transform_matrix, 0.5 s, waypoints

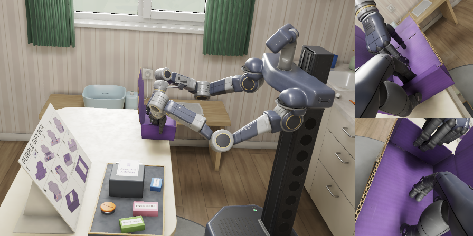R 537 -175 857, 0 0 -100, 42 91 0, 50, tips 15 14 124, 23 79 126, 6 79 125, -10 40 66, -22 39 60. L 548 -19 887, -2 -8 -100, 18 98 -8, 3, tips 15 -39 122, 22 -57 124, 7 -57 123, -10 -43 56, -22 -41 51. Base. Camera 864 1623 1747, -21 -88 -43, -98 20 7
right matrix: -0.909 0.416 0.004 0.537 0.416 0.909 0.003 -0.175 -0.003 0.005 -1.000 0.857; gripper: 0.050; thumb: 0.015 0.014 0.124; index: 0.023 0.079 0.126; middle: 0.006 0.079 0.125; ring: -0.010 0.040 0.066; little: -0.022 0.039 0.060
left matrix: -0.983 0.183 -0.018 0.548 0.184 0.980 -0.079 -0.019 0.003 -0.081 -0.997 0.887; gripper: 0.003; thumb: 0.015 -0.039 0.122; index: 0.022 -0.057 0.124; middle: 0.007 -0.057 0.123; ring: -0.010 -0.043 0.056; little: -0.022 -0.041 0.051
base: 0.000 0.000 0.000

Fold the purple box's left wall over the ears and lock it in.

right matrix: -0.909 0.416 0.000 0.538 0.416 0.909 0.008 -0.176 0.003 0.008 -1.000 0.841; gripper: 0.035; thumb: 0.014 0.023 0.124; middle: 0.006 0.080 0.125; ring: -0.010 0.040 0.065; little: -0.021 0.039 0.060
left matrix: -0.982 0.188 -0.005 0.550 0.188 0.982 -0.012 -0.019 0.003 -0.013 -1.000 0.889; gripper: 0.005; thumb: 0.015 -0.038 0.122; index: 0.022 -0.058 0.124; middle: 0.007 -0.058 0.123; ring: -0.011 -0.043 0.056; little: -0.021 -0.041 0.052
